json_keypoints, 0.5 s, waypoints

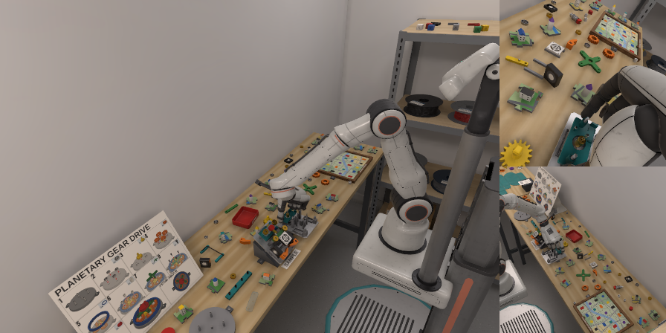R 516 107 61, 17 1 -98, 0 -100 -1, 51, tips 20 17 177, 21 116 178, 9 63 90, -14 60 80, -31 59 73. Base. Camera -60 1024 1004, 54 -65 -54, -80 -60 -8
{"arm": {"points": [495.2, 106.0, 178.8, 515.9, 142.2, 60.9, 516.3, 71.2, 60.5], "thumb": [20.5, 17.4, 176.9], "index": [21.4, 116.1, 178.1], "middle": [8.8, 63.3, 90.2], "ring": [-14.1, 60.2, 80.3], "little": [-30.9, 58.9, 72.8]}, "base": [0.0, 0.0, 0.000]}

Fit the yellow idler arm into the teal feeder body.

{"arm": {"points": [495.5, 106.2, 222.2, 516.3, 141.8, 104.3, 516.6, 72.1, 103.9], "thumb": [21.4, 18.1, 176.9], "index": [21.4, 114.8, 178.2], "middle": [8.8, 62.4, 104.6], "ring": [-14.0, 56.7, 93.0], "little": [-30.1, 56.5, 82.7]}, "base": [-0.1, 0.0, 0.000]}
